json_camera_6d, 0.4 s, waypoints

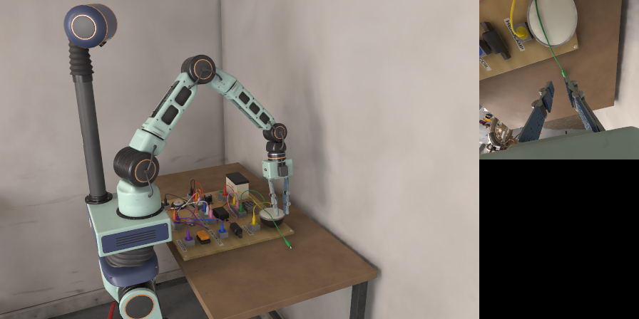R 149 179 1629, 9 98 15, 93 -14 35, 27. Base. Camera 873, -1 -94 -35
{"arm": {"position": [0.149, 0.179, 1.629], "rotation": [-0.362, -0.108, 0.926, 0.928, -0.136, 0.347], "gripper": 0.027}, "base": [0.000, 0.000, 0.000]}

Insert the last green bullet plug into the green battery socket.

{"arm": {"position": [0.169, 0.244, 1.630], "rotation": [-0.374, 0.167, 0.912, 0.903, -0.158, 0.400], "gripper": 0.027}, "base": [0.000, 0.000, 0.000]}
